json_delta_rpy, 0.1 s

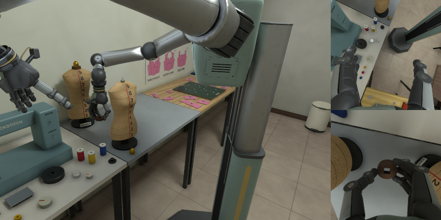R 595 -256 120, 3 2 -100, 96 -29 3, 42, tips 0 -28 144, 23 24 146, 0 32 147, -23 22 145. L 557 255 411, -24 -43 -87, -96 24 14, 126, tips 0 76 145, 23 -74 147, 0 -74 147, -23 -74 146. Base. Camera 183 822 674, 4 -91 -41, -100 -7 5

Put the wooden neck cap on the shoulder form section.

{"right": {"position": {"x": -1.4, "y": 0.8, "z": 13.0}, "rotation": {"roll": 0.6, "pitch": -0.3, "yaw": 3.9}, "grip": 0.22}}
